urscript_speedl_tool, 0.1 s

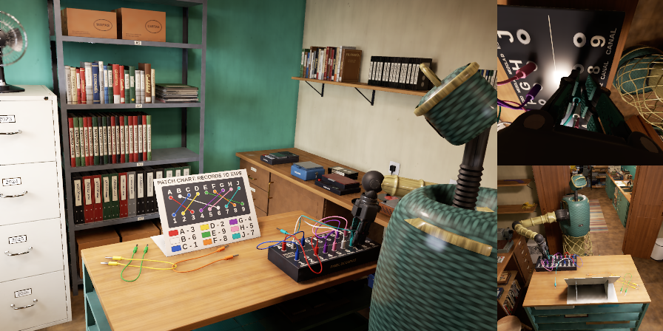R 457 667 1468, -16 99 -6, 29 -1 -96, 15. Camera 1575, 1 26 97, 100 -5 0

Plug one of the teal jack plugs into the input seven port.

speedl(in_tool([-0.004, 0.002, -0.003, 0.00, 0.00, 0.00]), a=5)
rq_move(195)
